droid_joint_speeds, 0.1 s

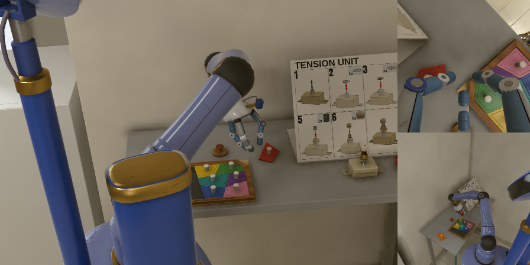R joints 76 54 59 89 114 -88 84, 365 -386 78, -38 -24 -89, -11 97 -21, 30, tips 0 -23 146, 20 12 146, -20 11 146. Torso joints 470. Camera -951 113 994, 82 -22 -52, -29 -95 -7

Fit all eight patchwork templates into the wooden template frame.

[-0.39, 0.41, -0.21, -1.08, -0.16, -0.20, -0.44, 0.79, 0.000, 0.000, 0.000, 0.000, 0.000, 0.000, 0.000, 0.000, 0.000, -0.004]
